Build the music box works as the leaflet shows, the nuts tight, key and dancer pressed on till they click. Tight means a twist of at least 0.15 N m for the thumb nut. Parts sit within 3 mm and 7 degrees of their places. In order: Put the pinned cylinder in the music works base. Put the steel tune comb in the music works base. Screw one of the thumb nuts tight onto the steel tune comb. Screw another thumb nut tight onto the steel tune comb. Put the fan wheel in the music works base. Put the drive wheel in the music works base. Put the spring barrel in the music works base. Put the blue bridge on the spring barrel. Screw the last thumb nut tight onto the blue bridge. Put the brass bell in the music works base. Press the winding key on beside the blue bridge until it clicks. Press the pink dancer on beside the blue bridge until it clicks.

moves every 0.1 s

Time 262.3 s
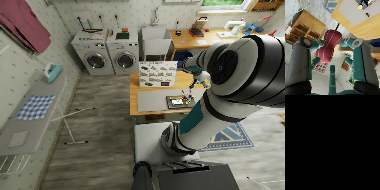C558 R616625363581557512508469595080t500452646i545485647m528538646r472539647l455486647e550528279

hold
hold
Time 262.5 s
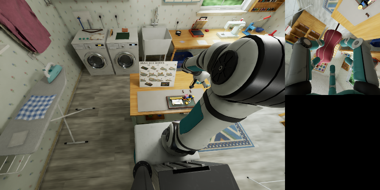C558 R616625363581557512508469595080t500452646i545485647m528538646r472539647l455486647e550528279

done
